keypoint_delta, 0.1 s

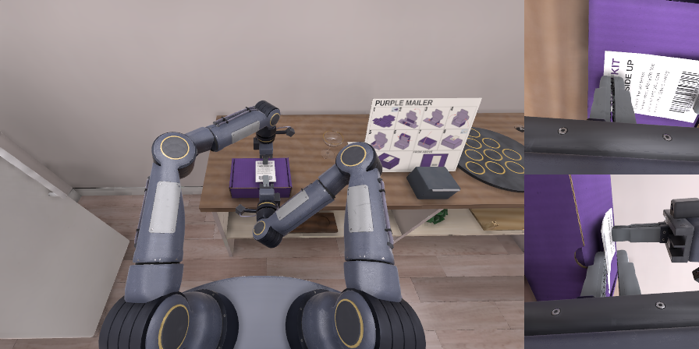R 14 622 456, -1 17 99, 0 -99 17, 12. L 13 626 556, 0 100 0, 2 0 -100, 2. Base. Head 0 52. Camera 1511, 0 79 61, 100 0 0

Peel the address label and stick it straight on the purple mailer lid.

R500501499500504499500495500 L500504500500499495500499504 B500500500 E500500
